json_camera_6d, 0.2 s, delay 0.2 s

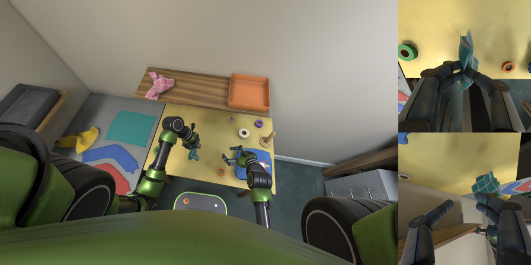R 156 108 797, -56 -16 81, -67 66 -34, 41, tips 0 -29 145, 12 28 146, -12 28 146. L -41 79 840, 1 43 90, 97 23 -12, 0, tips 0 7 142, 12 -9 145, -12 -7 144. Base. Camera 957, 0 -46 -89
{"right": {"position": [0.156, 0.108, 0.797], "rotation": [0.479, 0.738, 0.475, -0.673, 0.656, -0.342], "gripper": 0.041, "thumb": [0.000, -0.029, 0.145], "index": [0.012, 0.028, 0.146], "middle": [-0.012, 0.028, 0.146]}, "left": {"position": [-0.041, 0.079, 0.840], "rotation": [0.257, -0.872, 0.417, 0.966, 0.229, -0.117], "gripper": 0.000, "thumb": [0.000, 0.007, 0.142], "index": [0.012, -0.009, 0.145], "middle": [-0.012, -0.007, 0.144]}, "base": [0.000, 0.000, 0.000]}

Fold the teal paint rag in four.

{"right": {"position": [0.156, 0.108, 0.797], "rotation": [0.479, 0.738, 0.475, -0.673, 0.656, -0.342], "gripper": 0.041, "thumb": [0.000, -0.029, 0.145], "index": [0.012, 0.028, 0.146], "middle": [-0.012, 0.029, 0.146]}, "left": {"position": [-0.039, 0.070, 0.833], "rotation": [0.245, -0.875, 0.418, 0.970, 0.219, -0.110], "gripper": 0.000, "thumb": [0.000, -0.008, 0.135], "index": [0.012, 0.006, 0.138], "middle": [-0.012, 0.005, 0.139]}, "base": [0.000, 0.000, 0.001]}
